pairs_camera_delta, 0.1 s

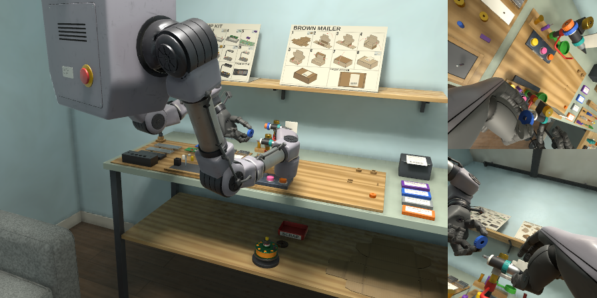R 199 -26 1436, -4 14 99, 22 -97 14, 32, tips 15 23 124, 23 71 125, 5 70 125, -11 40 66, -27 38 59. L 96 -65 1503, 77 34 -54, -3 -82 -57, 25, tips 15 -24 125, 22 -64 126, 5 -64 125, -12 -42 56, -28 -39 51. Base. Camera 1377, 2 -95 -30

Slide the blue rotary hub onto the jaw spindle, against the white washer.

R: position x=+0 y=+0 z=+0 rotation rx=+0.0 ry=+0.0 rz=-0.1 grip=+1 thumb thumb_x=+0 thumb_y=+0 thumb_z=+0 index index_x=+0 index_y=+0 index_z=+0 middle middle_x=+0 middle_y=-1 middle_z=+0 ring ring_x=+0 ring_y=+0 ring_z=+0 little little_x=+0 little_y=+0 little_z=+0 | L: position x=+3 y=+21 z=+2 rotation rx=-11.2 ry=-11.7 rz=-2.3 grip=-14 thumb thumb_x=+1 thumb_y=-13 thumb_z=-2 index index_x=-1 index_y=+8 index_z=-2 middle middle_x=+0 middle_y=+6 middle_z=-2 ring ring_x=+0 ring_y=+0 ring_z=+0 little little_x=+0 little_y=+0 little_z=+0 | base forward=+0 left=+0 turn_left=+0.0
